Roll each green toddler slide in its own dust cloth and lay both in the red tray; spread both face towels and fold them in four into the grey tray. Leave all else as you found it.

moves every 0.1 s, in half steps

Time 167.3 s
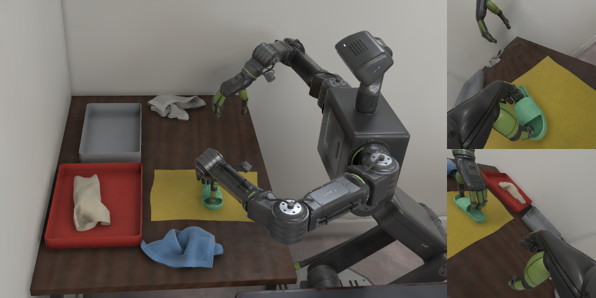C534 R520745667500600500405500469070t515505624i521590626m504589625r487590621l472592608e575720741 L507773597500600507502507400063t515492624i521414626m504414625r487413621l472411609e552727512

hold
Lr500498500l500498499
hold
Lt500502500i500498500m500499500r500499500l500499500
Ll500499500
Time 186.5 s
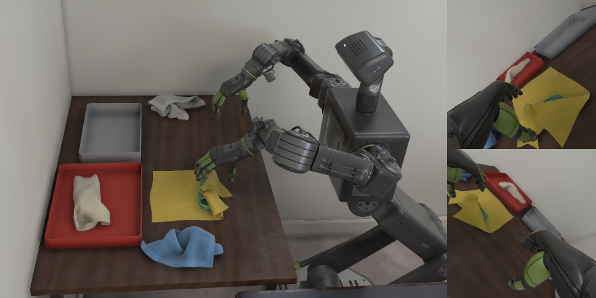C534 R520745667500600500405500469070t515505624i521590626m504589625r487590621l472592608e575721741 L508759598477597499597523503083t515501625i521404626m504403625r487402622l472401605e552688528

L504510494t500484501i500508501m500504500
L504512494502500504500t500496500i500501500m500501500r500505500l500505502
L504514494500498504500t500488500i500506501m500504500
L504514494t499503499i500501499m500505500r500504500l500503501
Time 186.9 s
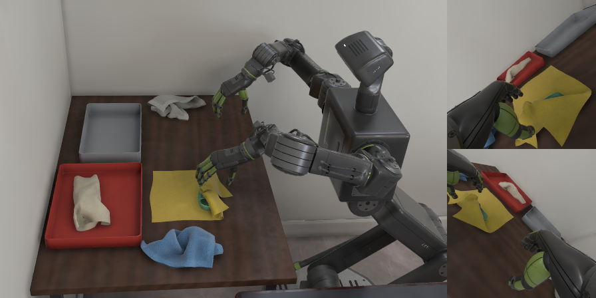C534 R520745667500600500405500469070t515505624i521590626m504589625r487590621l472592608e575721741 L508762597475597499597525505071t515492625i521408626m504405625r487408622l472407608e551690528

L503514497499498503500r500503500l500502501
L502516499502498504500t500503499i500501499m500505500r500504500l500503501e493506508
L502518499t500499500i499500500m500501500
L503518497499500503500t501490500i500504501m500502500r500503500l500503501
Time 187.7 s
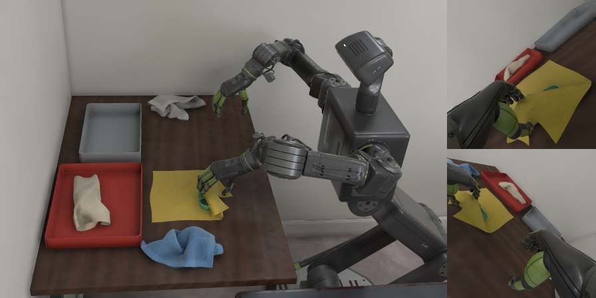C534 R520745667500600500405500469070t515505624i521590626m504589625r487590621l472592608e575721741 L508771596472596498596528505057t515487625i521415625m504413625r487413621l472411609e548695531

L492516497501500497500t500509500i500496500
L488512499502500495500t500506500i500497500m500497500r500497500l500498499
L489512496501500488500t500503500i500498500e500500500
L490512498500500485500t500502500i500498500m500498500r500498500
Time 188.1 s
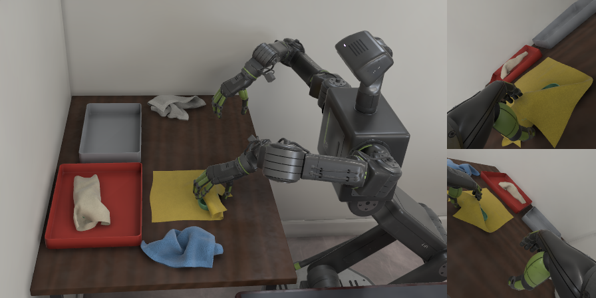C534 R520745667500600500405500469070t515505624i521590626m504589625r487590621l472592608e575720741 L506774596475597499597525506070t515496625i521411625m504411625r487410622l473412609e547697530

L493508499501500488500
L497506499502500490500
hold
Ll500496499
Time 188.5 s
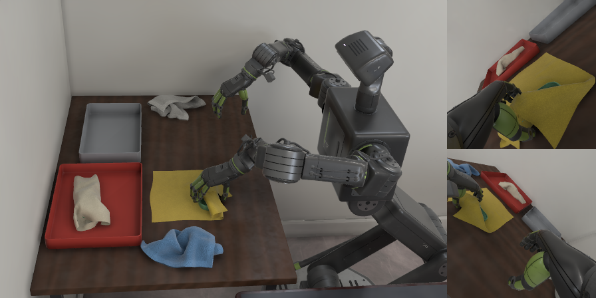C534 R520745667500600500405500469070t515505624i521590626m504589625r487590621l472592608e575720741 L504777596484599499599516506072t515497625i521409625m504410625r487409622l473411609e547697530

hold
hold
Lt500496500i500505500m500505500r500505500l500506501
Ll500507501
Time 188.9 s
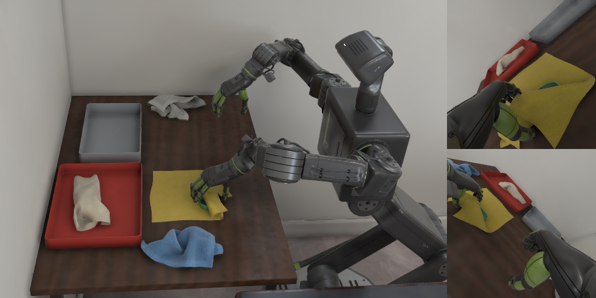C534 R520745667500600500405500469070t515505624i521590626m504589625r487590621l472592608e575720741 L505777596484599499599516506072t515497625i521409625m504410625r487409622l473408608e547697530

Lt500496500i500505500m500505500r500505500l500507501
Lt500496500i500505500m500505500r500505500l500505500
Li500505500m500505500r500505500l500505500
Lt500496500i500505500m500505500r500505500l500504500
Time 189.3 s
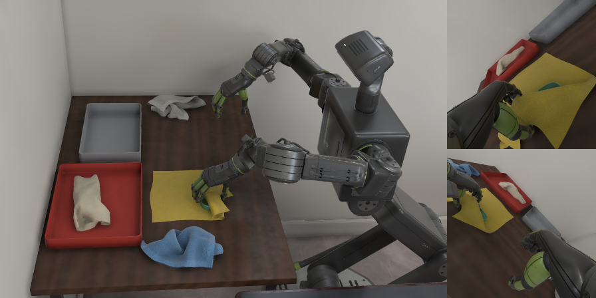C534 R520745667500600500405500469070t515505624i521590626m504589625r487590621l472592608e575720741 L505777596484599499599516506060t515492625i521416625m504417625r487417622l473419609e547697530

Li500499500m500505500r500505500l500504500
Lm499500500r500505500l500504500
Lt500496500m500499500r500505500l500504500
Lt500495500r500505500l500504500
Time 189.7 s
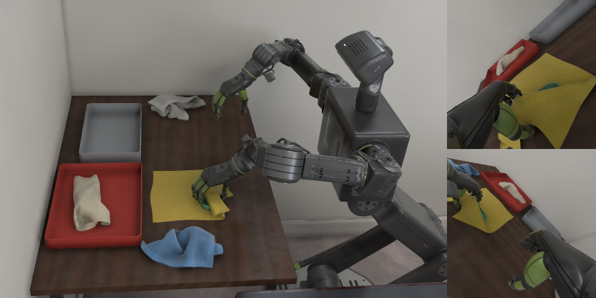C534 R520745667500600500405500469070t515505624i521590626m504589625r487590621l472592608e575720741 L505777596484599499599516506060t515491625i521415625m504417626r487423622l473424609e547697530

Lr500505500l500504500
Lt500495500r500505500l500504500
Lr500501500l500505500
Lt500499500r500496500l500492500
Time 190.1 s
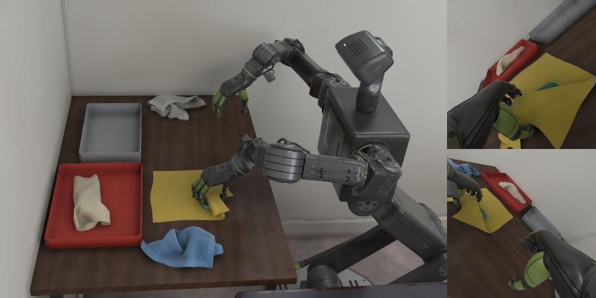C534 R520745667500600500405500469070t515505624i521590626m504589625r487590621l472592608e575720741 L505777596484599499599516506060t515491625i521415625m504417626r487425622l473428609e547697530

Lt500494500i500503500m500502500
Lt500491499i500505500m500503499
Lt500490499i500506500m500504499
Lt500489499r500502499
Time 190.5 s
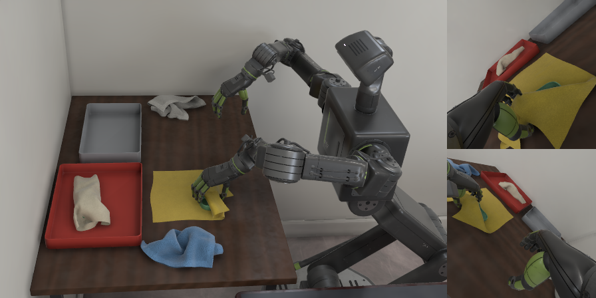C534 R520745667500600500405500469070t515505624i521590626m504589625r487590621l472592608e575720741 L505777596484599499599516506059t515490624i521415625m504416625r487422622l472420609e547697530

Lt500487499i500507500m500505499l500501500
hold
hold
R503496497 L501496497500500496500
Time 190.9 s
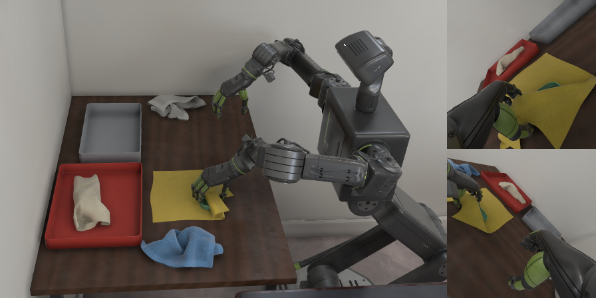C534 R520745667500600500405500469070t515505624i521590626m504589625r487590621l472592608e575720741 L505777596484599499599516506058t515489624i521415625m504417625r487424621l472421609e547697530

R503496492 L504492498501500488500
R501496488 L504490498501498482500
R502496486 L504488498502498479500
R502496486 L504486500503498477500
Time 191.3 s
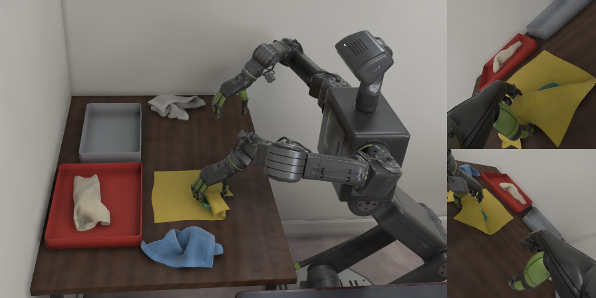C534 R520745665500600500405500469070t515505624i521590626m504589625r487590621l472592608e573720740 L505775596496600499600504507058t515489624i521415626m504417625r487424621l472421609e548696529

R503496483 L504486500503498477500
R503496483 L504488500503500477500
R501494484 L504488500502500475500e502494504
R502494481498498501500 L504490500502498475500
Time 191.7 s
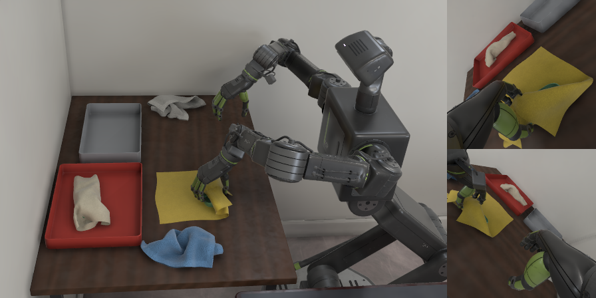C534 R520744662500600500405500469070t515505624i521590626m504589625r487590621l472592608e569720738 L507773596515599501599485507058t515489624i521415626m504417625r487424621l472421609e548695529

R502496481499498503500 L504490500503498477500
R502496479499498503500 L506490499503500477500
R503496477499498503500 L505490497503500477500
R503496479499500503500e488490492 L505492497503500477500
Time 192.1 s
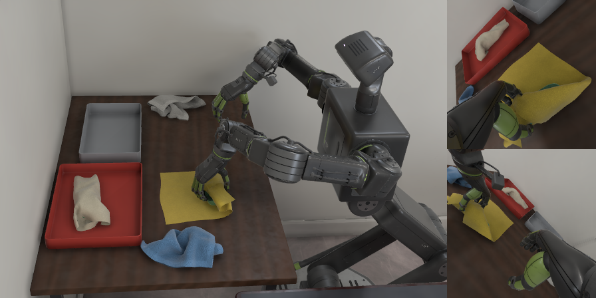C534 R520744658498600499405498468070t515505624i521590626m504589625r487590621l472592608e566719736 L508771596533595502594467508058t515489624i521415626m504417625r487423621l472421609e548696529

R503496479499500503500 L506492499503500477500
R501494478 L504494500503498477500
R503494477499498503500 L504494500503498477500
R502496475500498504500 L506494499502500475500
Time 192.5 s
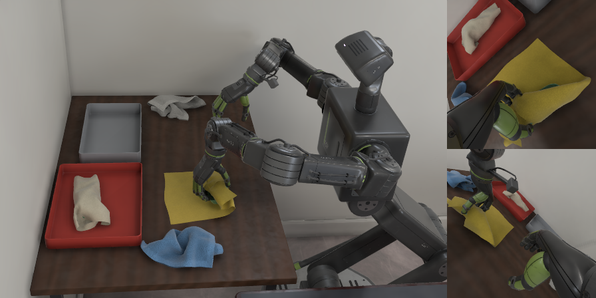C534 R520743653497600498406496467070t515505624i521590626m504589625r487590621l472592608e562718734 L510770597549587504587451508058t515489624i521416626m504417625r487423621l472421609e546699531

R502496475 L505496497502500475500
R502496475499500503500 L505494497503498477500
R501496473497498503500 L506496499503498477500e491512515
R501496473 L506496499503500477500
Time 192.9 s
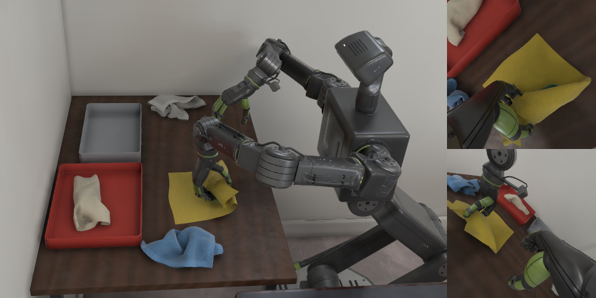C534 R520743648494600498406494466070t515505624i521590626m504589625r487590621l472592608e557717731 L511769597564576506576435508058t515489624i521416626m504417625r487423621l472421609e544703533

R501496473499498503500 L506496499503500477500
R500496471500498504500 L505496497503500477500
R501498469 L506496499504498474500
R502498471499498503500 L506498499504498474500
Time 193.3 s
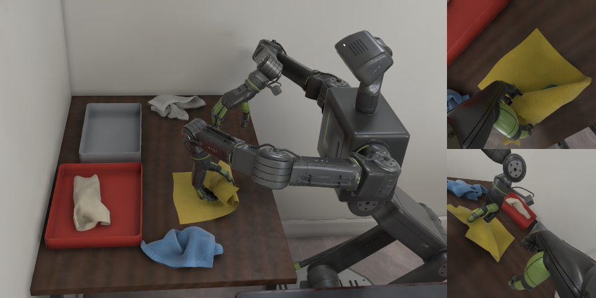C534 R520743642492600497407491465070t515505624i521590626m504589625r487590621l472592608e552716726 L513768597578563508562422507058t515489624i521416626m504417625r487423621l472421609e542707537

R500496471499498503500 L506498499503500477500
R500496471499498503500 L506500499503500477500
R500498471499498503500 L508500498503500477500
R500498471499500503500 L508500498503500477500
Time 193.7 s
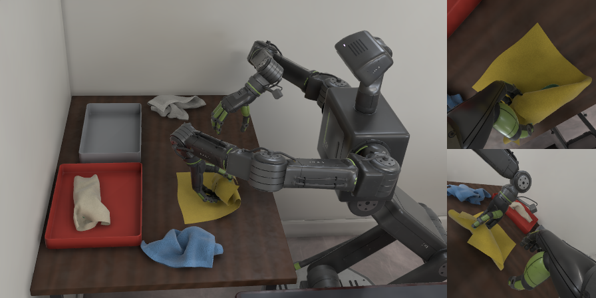C534 R519743636490599496407490464070t515505624i521590626m504589625r487590621l472592608e547716721 L514768597588547509547412505058t515489624i521416626m504416625r487423621l472421609e540713542

R500498471497500503500 L506500499503500477500
R502498471 L506500499503500477500
R501498473499500503500 L508502498503500477500
R502498479500500504500 L506502499502500481500
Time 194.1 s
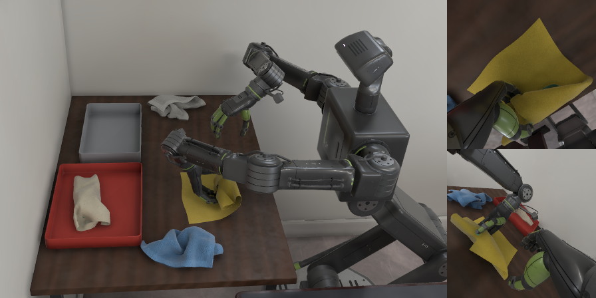C534 R519743630488599495408487464070t515505624i521590626m504589625r487590621l472592608e543715716 L516768597595531510530405504058t515489624i521416626m504416625r487423621l472421609e538718547

R501498484 L506500499502500486500
hold
hold
hold
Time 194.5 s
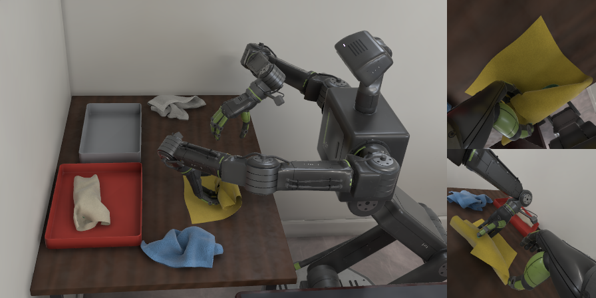C534 R519743628487599495408486464070t515505624i521590626m504589625r487590621l472592608e541715714 L516768597596524511524403503058t515489624i521416626m504416625r487423621l472421609e538721549

R501500488500502500500t500499500m500501500r500501500 Li500507499
R503506477500504500500t500497500i500502500m500503500r500503500l500502499
R502512466500506500500
R501516460500508500500t500496500i500503500m500504500r500503500l500503499 Lm500506499r500501500
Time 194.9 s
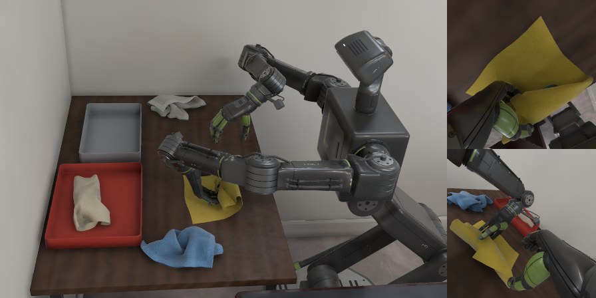C534 R519744624487599495407486466074t515503625i521591626m504591625r487592621l473591608e538715709 L516768597596524511524403503057t515489624i521416625m504416625r487424621l472421609e538721549

R502520462500510500500 Ll500501500
R503524468500510500500i500502500r500502500l500504498
R502528475500508500500l500502499
R502532479500508500500
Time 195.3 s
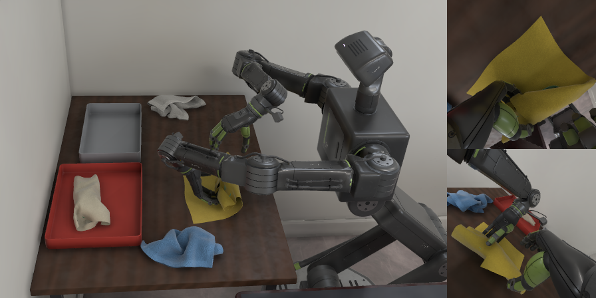C534 R518750617487599496405487473079t515500624i521594626m504594625r487594621l473593608e533716700 L516768597596524511524403503057t515489624i521417625m504416625r487424621l472421609e538721549

R501536484501506502500
R502540486501506502500i500501500r500499500l499502499
R503540488498506501500t500505500i500499500m500499500
R501534493t500503500i500497500m500497500r500497500l499500500 L502498499
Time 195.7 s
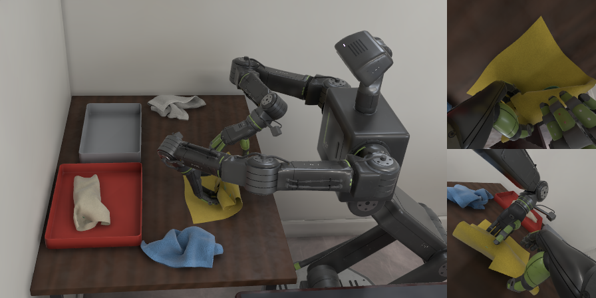C534 R518759614486599497403486478078t515501624i521594626m504594625r487594621l473592608e531721695 L516768597596524511524403503057t515489624i521417625m504416625r487424621l472421609e538721549

R501528497500502500500t500504500i500498500m500498500l500501500
R501522497t500503500i500497500m500496500r500495500l500499500
R501520497i500497500m500496500
R502516499t500504500i500497500m500495500r500495500l500497501
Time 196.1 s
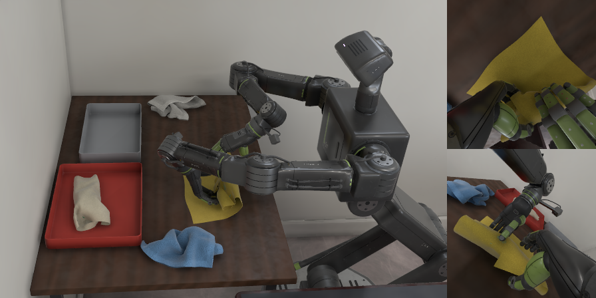C534 R518765613486599497403486479070t515505624i521590626m504589625r487589621l473590609e530724695 L516768597596524511524403503057t515489624i521417625m504416625r487424621l472421609e538721549

R501514502i500496500m500496500 Lt500487499
R500510500t500503500m500496500r500497500l500497501
R502506499t500502500i500496500m500498500l500498500
Rt500503500i501500500r500496500l500495500
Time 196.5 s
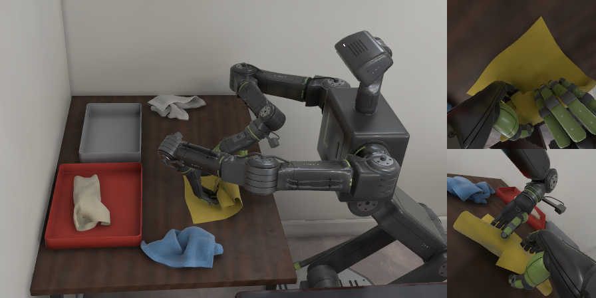C534 R518768614486599497403486479062t515508624i521586626m504585625r487585621l473587610e530726695 L516768597596524511524403503057t515488624i521417625m504416625r487424621l472421609e538721549

Rt500509500i500497500m500498500r500495500 Li500507500
R502498499t500502500i500499500m500499500l500496500
Rt500498500r500502500l500503500
Rm500501500
